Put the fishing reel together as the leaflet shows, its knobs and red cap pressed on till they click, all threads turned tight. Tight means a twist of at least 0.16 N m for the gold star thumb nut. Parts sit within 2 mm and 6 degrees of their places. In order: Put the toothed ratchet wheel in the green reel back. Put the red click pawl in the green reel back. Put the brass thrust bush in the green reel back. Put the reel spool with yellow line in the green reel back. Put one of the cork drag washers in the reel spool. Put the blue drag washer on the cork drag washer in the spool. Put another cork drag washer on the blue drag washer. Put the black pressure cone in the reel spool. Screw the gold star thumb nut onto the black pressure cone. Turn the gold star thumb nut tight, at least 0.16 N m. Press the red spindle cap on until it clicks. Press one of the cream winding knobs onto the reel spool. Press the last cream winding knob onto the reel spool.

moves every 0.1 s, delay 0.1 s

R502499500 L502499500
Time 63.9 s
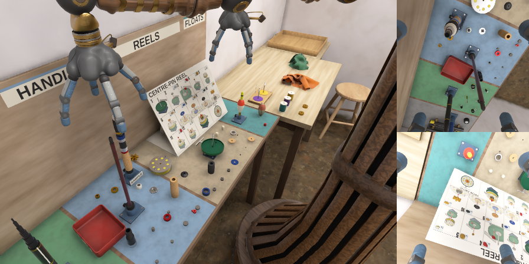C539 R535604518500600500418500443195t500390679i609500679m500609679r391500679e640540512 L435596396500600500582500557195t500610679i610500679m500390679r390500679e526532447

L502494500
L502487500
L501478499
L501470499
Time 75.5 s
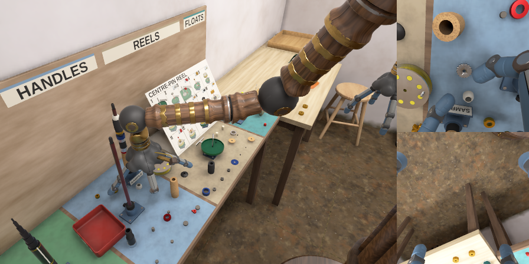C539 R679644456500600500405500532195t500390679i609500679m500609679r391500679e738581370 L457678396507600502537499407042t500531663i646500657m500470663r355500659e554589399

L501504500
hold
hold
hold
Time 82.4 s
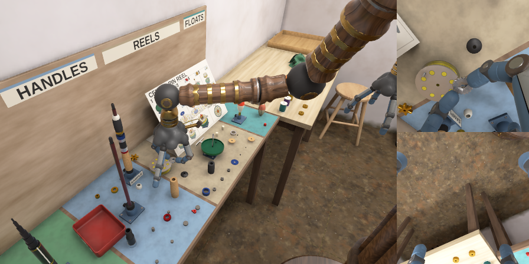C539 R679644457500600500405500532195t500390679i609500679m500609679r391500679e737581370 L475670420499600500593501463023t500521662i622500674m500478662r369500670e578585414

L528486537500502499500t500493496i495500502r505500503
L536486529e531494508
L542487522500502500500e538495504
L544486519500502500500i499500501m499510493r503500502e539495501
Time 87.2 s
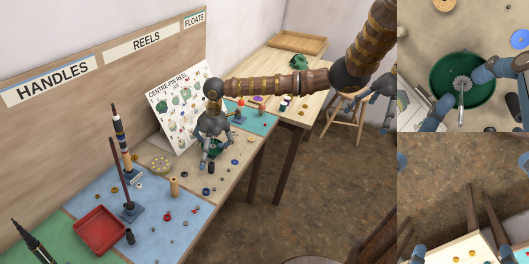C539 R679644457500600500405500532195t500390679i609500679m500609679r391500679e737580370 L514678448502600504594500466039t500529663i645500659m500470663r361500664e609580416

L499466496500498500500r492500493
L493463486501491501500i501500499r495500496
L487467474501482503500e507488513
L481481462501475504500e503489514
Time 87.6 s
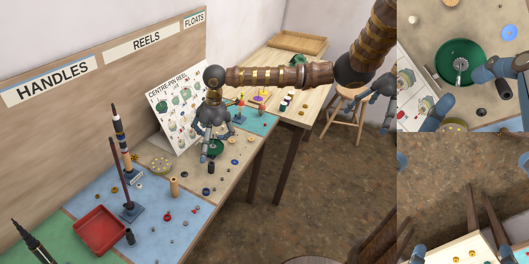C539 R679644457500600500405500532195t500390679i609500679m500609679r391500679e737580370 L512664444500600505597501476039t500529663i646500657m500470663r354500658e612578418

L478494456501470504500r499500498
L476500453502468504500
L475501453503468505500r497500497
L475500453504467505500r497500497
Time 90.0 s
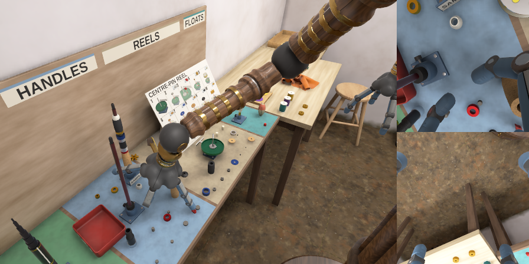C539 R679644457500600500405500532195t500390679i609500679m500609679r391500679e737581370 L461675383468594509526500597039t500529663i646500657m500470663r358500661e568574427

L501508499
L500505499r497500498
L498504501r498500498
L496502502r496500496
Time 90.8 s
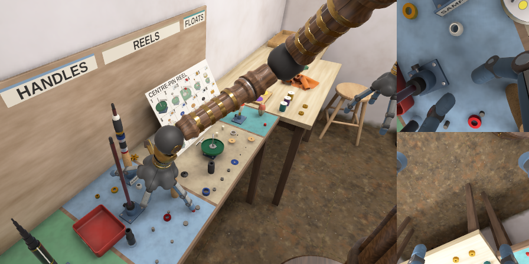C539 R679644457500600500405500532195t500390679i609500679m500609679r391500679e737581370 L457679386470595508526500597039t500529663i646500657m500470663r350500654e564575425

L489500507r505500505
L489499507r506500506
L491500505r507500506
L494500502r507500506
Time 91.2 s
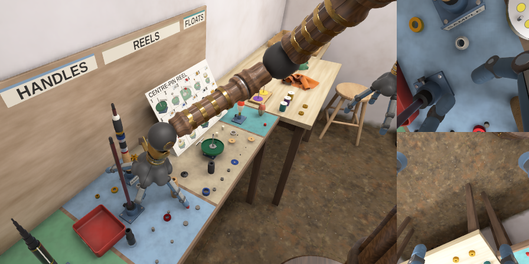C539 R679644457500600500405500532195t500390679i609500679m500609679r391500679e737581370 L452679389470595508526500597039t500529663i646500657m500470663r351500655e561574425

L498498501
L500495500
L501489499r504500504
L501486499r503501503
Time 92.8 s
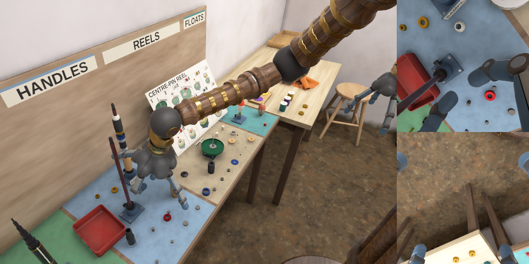C539 R679644457500600500405500532195t500390679i609500679m500609679r391500679e738581370 L459661381471595507552509585026t500523662i644500659m500477661r355500659e568576425

L530491465491533498500t500500501i503500498m500500501r499500499e527526464
L528494472491533498500t500498499i500500501m500503499r501500500e525521466
L525498480491533498500t500501501i501500499m500498502r498500498e524518469
L522502488491533498500t500501501r496500496
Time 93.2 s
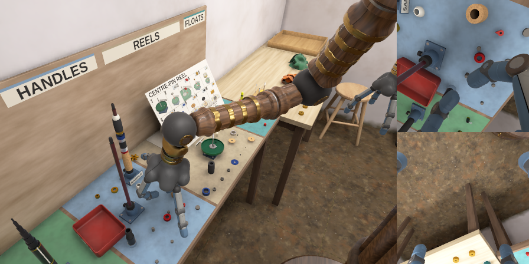C539 R679644456500600500405500532195t500390679i609500679m500609679r391500679e737580370 L472658368476597507586518548022t500521662i645500659m500480661r358500661e581587410

L520504494492533498500r497500497
L519506498493533498500i501500499r495500496
L517507501493533498500
L516508504493533497500
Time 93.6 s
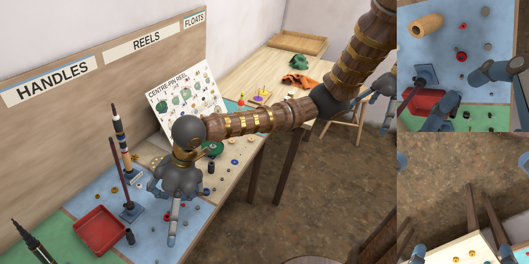C539 R679644457500600500405500532195t500390679i609500679m500609679r391500679e737580370 L480660366480598505598520504025t500522663i646500658m500478662r358500661e590593399

L515508505494533497500
L514508506494533498500
L514508507495533498500
L512507508495533497500
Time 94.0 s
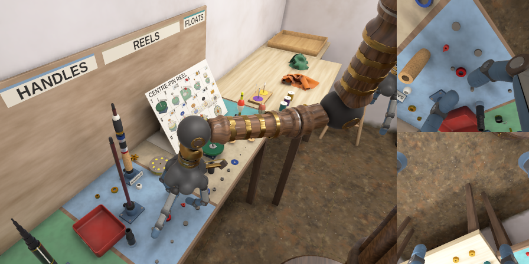C539 R679644457500600500405500532195t500390679i609500679m500609679r391500679e737580370 L487664369486599504584514448025t500522663i646500658m500478663r355500659e597595392

L509506508495533497500e503501494
L506504508496533497500e500502494
L503503509497533497500e498502494
L499501509497533497500e494503492
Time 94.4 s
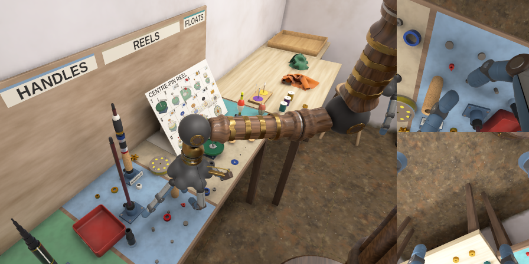C539 R679644457500600500405500532195t500390679i609500679m500609679r391500679e737580370 L491667373492600502548506413025t500522663i646500658m500478663r355500659e599596388

L496499509497533497500
L492499510498533497500
L490501510499533497500
L490510508499530497500
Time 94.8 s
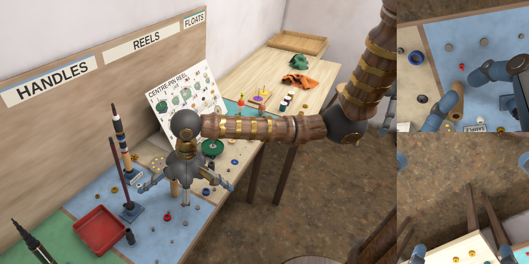C539 R679644457500600500405500532195t500390679i609500679m500609679r391500679e737580370 L488667378497600500499500400025t500522663i646500658m500478663r355500659e595598380

L492521507500525498500
L495524504500515499500
L499521501
L501512500
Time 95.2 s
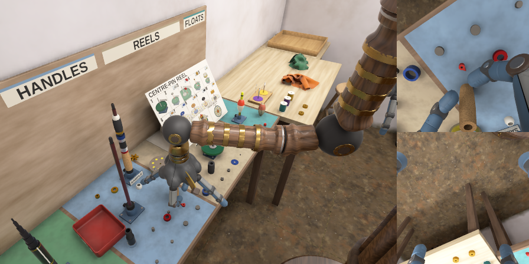C539 R679644456500600500405500532195t500390679i609500679m500609679r391500679e737580370 L485676381501600499468500405025t500522663i646500658m500478663r355500659e588601371

L501503499
hold
hold
L501504498
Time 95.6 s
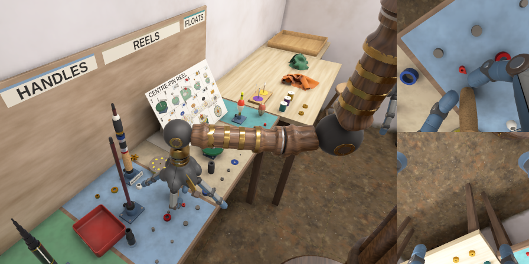C539 R680644457500600500405500532195t500390679i609500679m500609679r391500679e737580370 L485678381500600500469500405025t500522663i646500658m500478663r355500659e588601372

L501510498
L501515498
L501517499
L501518499
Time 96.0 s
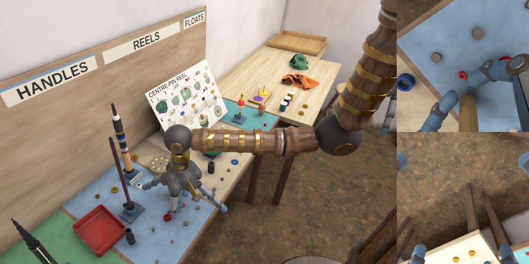C539 R679644457500600500405500532195t500390679i609500679m500609679r391500679e737580370 L486682380500600500469500405025t500522663i646500658m500478663r355500659e588601371

L501517499
L501512499
L501508499
hold
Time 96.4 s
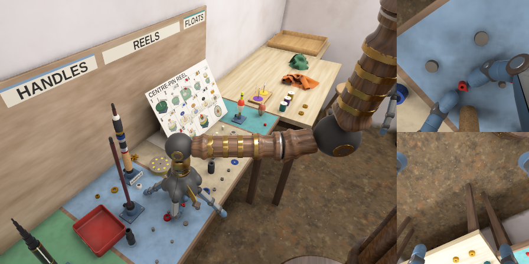C539 R679644457500600500405500532195t500390679i609500679m500609679r391500679e737580370 L486690380500600500469500405025t500522663i646500658m500478663r355500659e587601371

hold
Lt500498501m500502501r499500499
L501501499t500496501m500504501
L501502499
Lt500495500m500504500r498500498
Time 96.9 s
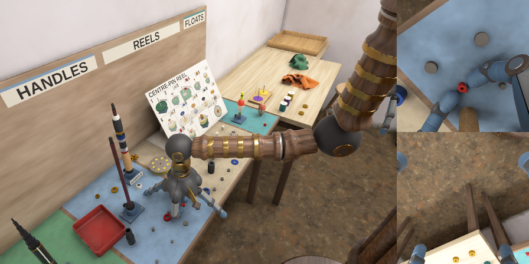C539 R679644457500600500405500532195t500390679i609500679m500609679r391500679e737580370 L486690380500600500469500405020t500520662i646500658m500480662r356500659e587601371

Lt500496501m500504501
L501503500t500496501m500504501
Lt500496501m500504501
Lt500501500m500499500
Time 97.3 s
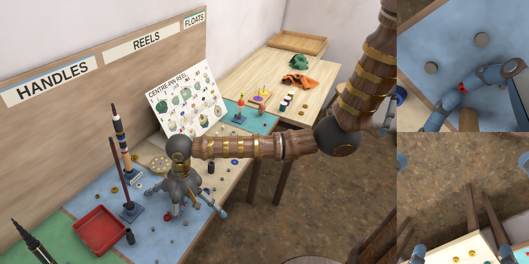C539 R679644456500600500405500532195t500390679i609500679m500609679r391500679e737580370 L486691380500600500469500405009t500514662i646500658m500485662r357500660e587601371

L501502499t500499499i497500503m500502498r499500499
Lt500499498i493500506m500503497r504500503
L500502499i493500506r506500505
Li492500506m500503499r507500505
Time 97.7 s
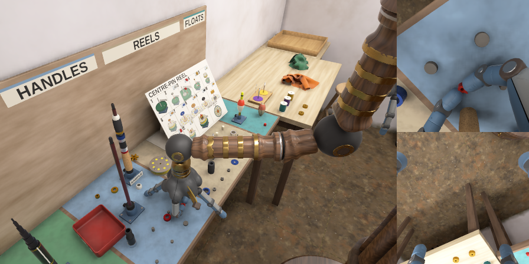C539 R679644457500600500405500532195t500390679i609500679m500609679r391500679e737580370 L486691380500600500469500405008t500513661i644500660m500486661r358500662e587601371

Lt500499500i492500506r507500505
Li492500506
L502502499i492500505r505500504
L500500499500500500500i493500504
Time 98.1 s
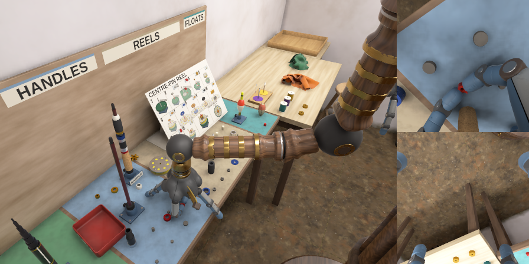C539 R680644457500600500405500532195t500390679i609500679m500609679r391500679e737580370 L485691380498600500469500405007t500513661i634500667m501486661r364500666e588601371

L501500499500500499500
L503499499500500497500t500498499i494500503m499503498r503500502
L503497499i494500503
L502493499
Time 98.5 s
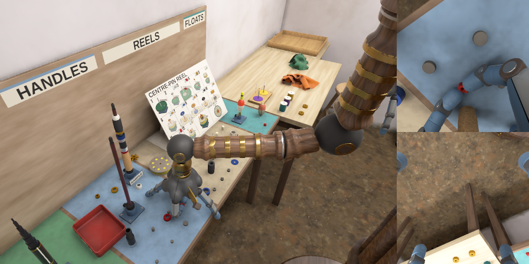C539 R679644457500600500405500532195t500390679i609500679m500609679r391500679e737580370 L485690380498600501469500405007t500514662i626500672m500486661r365500667e588600372

L502487499
L501481501
L504476507500498499500
L507473515500497499500
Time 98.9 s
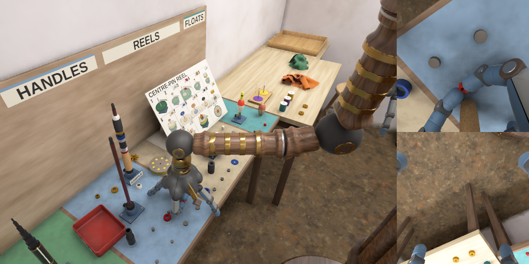C539 R679644457500600500405500532195t500390679i609500679m500609679r391500679e737580370 L486685381499600501469500405007t500513662i622500674m500486661r371500671e589600373

L513478529500494499500
L517486540500491500500
L519489546500488500500e514495517
L519488546500484500500
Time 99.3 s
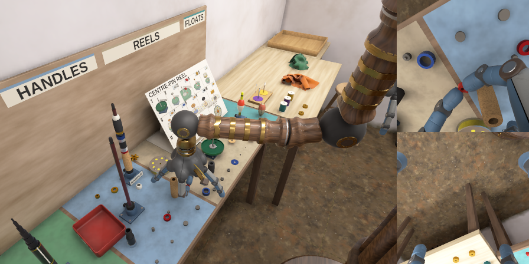C539 R679644456500600500405500532195t500390679i609500679m500609679r391500679e737580370 L491676393500600501478501402007t500513662i622500674m500486661r371500671e594599379

L519486545500479500500
L519484545500476500500
L518482544500474500500
L518481544500473499500
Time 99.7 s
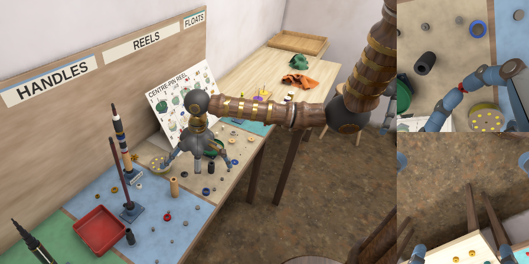C539 R679644457500600500405500532195t500390679i609500679m500609679r391500679e737580370 L498671411500600500503500400007t500513662i622500674m500486661r371500671e600595389

L518480544500473500500
L519480543500472500500
L521479543501472500500
L522481542500472500500e521469541
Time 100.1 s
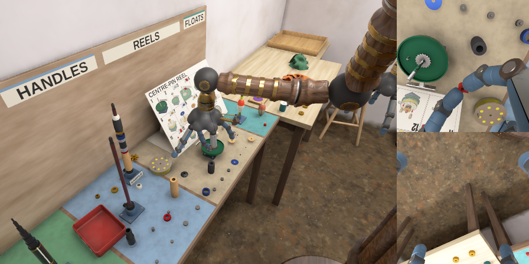C539 R679644457500600500405500532195t500390679i609500679m500609679r391500679e737580370 L507662433500600500548500413007t500513662i622500674m500486661r371500671e607586407

L523489541500472500500e520469537
L522501538500474500500e516473529
L515522525500483500500e507487514
L508538511500492500500m501503499e497501500
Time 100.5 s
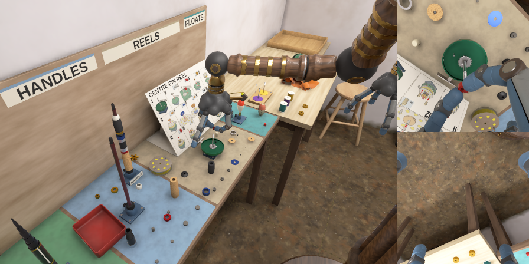C539 R679644457500600500405500532195t500390679i609500679m500609679r391500679e737580370 L516658451500600500580500440007t500513662i622500674m500486661r371500671e615574422

L502537501e493507494
L500526499e494506495
L500513498
hold
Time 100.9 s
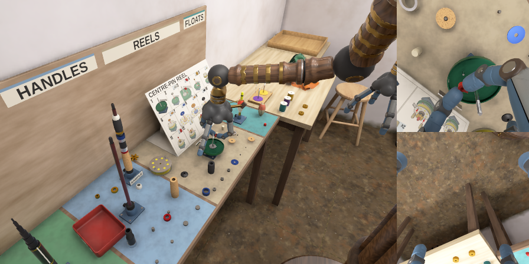C539 R679644456500600500405500532195t500390679i609500679m500609679r391500679e737581370 L518673455501600500584499446007t500513662i622500674m501486662r371500671e612575422

L501499499
L501499499t500497499
L501500498m500504497
L500506497
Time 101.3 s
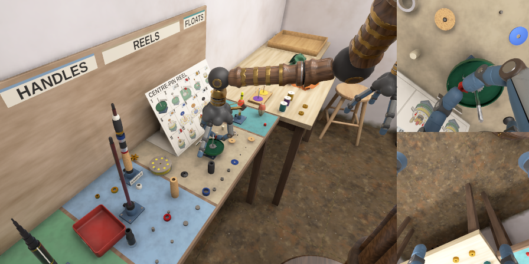C539 R679644457500600500405500532195t500390679i609500679m500609679r391500679e737581370 L518674455500600500584500446007t500513662i622500674m501486662r371500671e612575422

L501512497m500505497
L501511497
L501506498
L501504499
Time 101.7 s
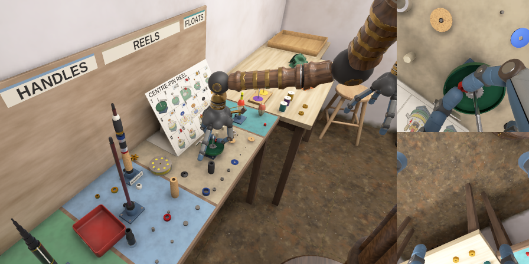C539 R679644457500600500405500532195t500390679i609500679m500609679r391500679e737581370 L518678454500600500584500446006t500513662i622500674m501487662r371500671e611577420

L501504500
L500505499
L500504499
L500502499
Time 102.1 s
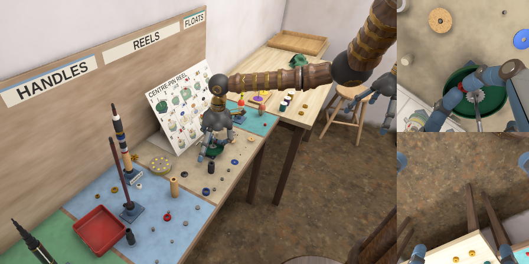C539 R679644457500600500405500532195t500390679i609500679m500609679r391500679e737581370 L518681454500600500584500446007t500513662i622500674m501487662r371500671e611577420

L501502499
hold
hold
L500499499
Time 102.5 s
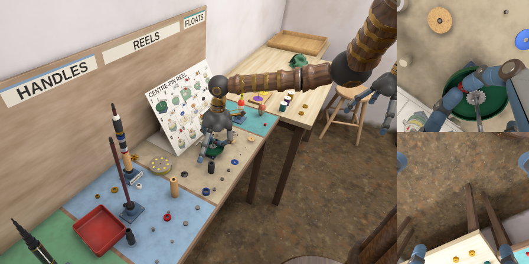C539 R679644457500600500405500532195t500390679i609500679m500609679r391500679e737580370 L518681454500600500584500446006t500513662i622500674m501487662r371500671e610578419

hold
hold
hold
hold
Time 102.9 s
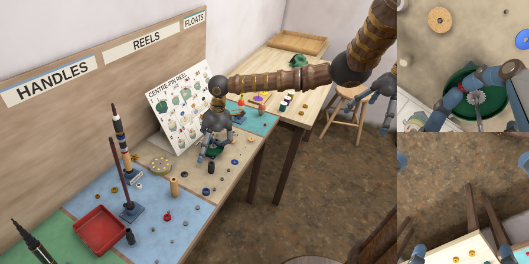C539 R679644457500600500405500532195t500390679i609500679m500609679r391500679e737581370 L518681454500600500584500446006t500513662i622500674m501487662r371500671e610578420

hold
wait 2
Lm499503498r498500498
Lt500499500m500501500r499500500
Lt500501500m500499500
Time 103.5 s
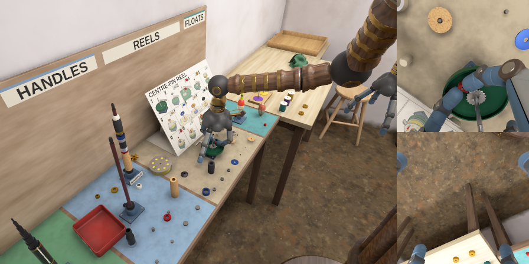C539 R679644457500600500405500532195t500390679i609500679m500609679r391500679e737581370 L518681454500600500584500446006t500513662i622500674m500487662r373500672e610578420

Lt500502500m500499500r498500499
Lt500502499m500498499
Lt500503500m500497500
Lt500505500i506500497m500494500r496500498
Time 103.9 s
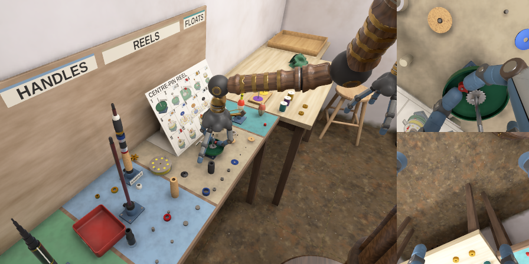C539 R679644457500600500405500532195t500390679i609500679m500609679r391500679e737581370 L518681454500600500584500446010t500515662i622500674m501485662r371500671e610578420

Li514500492m500493501r490500493
Lt500505501i518500488r488500490
Li516500489m499495501
L501498499t500503501i511500491m499496502r491500492
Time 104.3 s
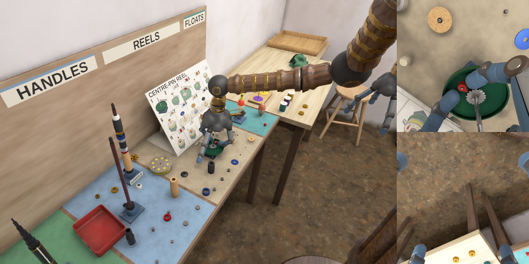C539 R679644457500600500405500532195t500390679i609500679m500609679r391500679e737581370 L518681454500600500584500446020t500520662i636500665m500480662r364500666e610578420

L501495499i507500495
L501489498t500499500m500501500r491500492
L501476498t500496498i500500499m500505497r495500496
L501464499i494500505m500506497r501500500
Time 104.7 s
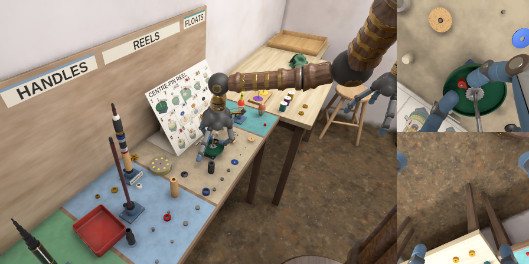C539 R679644457500600500405500532195t500390679i609500679m500609679r391500679e737581370 L518678454500600500584500446024t500521663i644500659m500478663r360500663e611577420

L501460500t500499500i502500498m500501500r494500495
L500462499t500502502m500499502e508489510
L500469499
L500478499t500501501
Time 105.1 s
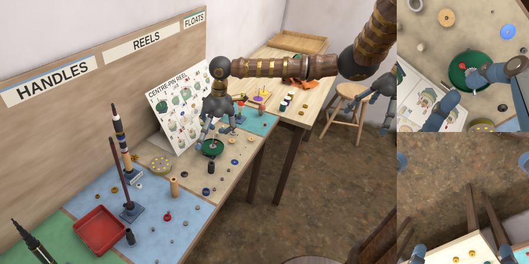C539 R679644457500600500405500532195t500390679i609500679m500609679r391500679e737580370 L518662454500600501584500446020t500519663i644500659m500480662r355500658e616574422

L500489498
hold
hold
R499499492 L498494493
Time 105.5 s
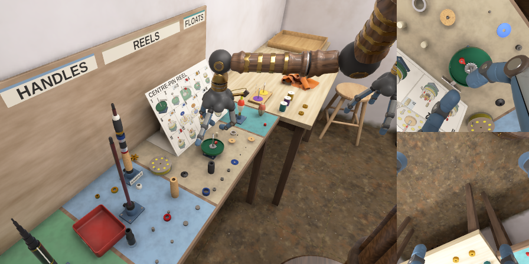C539 R679644457500600500405500532195t500390679i609500679m500609679r391500679e737580370 L518658454500600500584500446020t500520663i646500657m500480663r355500658e616572424

R496499485 L496489486
R493500478 L494483478
R492500472 L492478472
R491499470 L491476470
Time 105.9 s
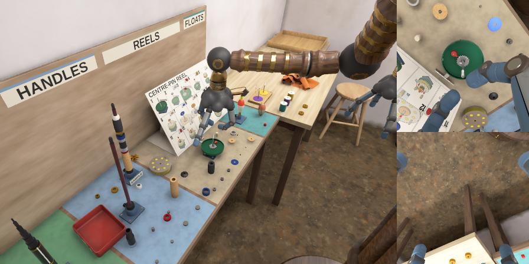C539 R678644451500600500405500532195t500390679i609500679m500609679r391500679e737583366 L516654449500600500584500446020t500520663i646500657m500480663r355500658e617573423

R491499471 L491478471e497501501
R493500476 L492482476
R496500483 L495487483
R498500491 L498493491
